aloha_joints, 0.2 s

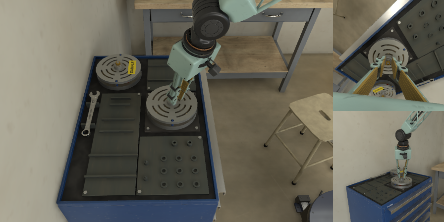R joints 9 42 87 -14 39 -134, 946 -203 95, 20 -18 -96, 71 71 1, 25. Torso joints 163. Camera 991 469 763, -1 -67 -74, -100 1 0
[0.164, 0.727, 1.522, -0.242, 0.673, -2.344, 0.14, 0.163]

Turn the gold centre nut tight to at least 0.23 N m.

[0.196, 0.772, 1.372, -0.104, 0.872, -2.488, 0.14, 0.163]
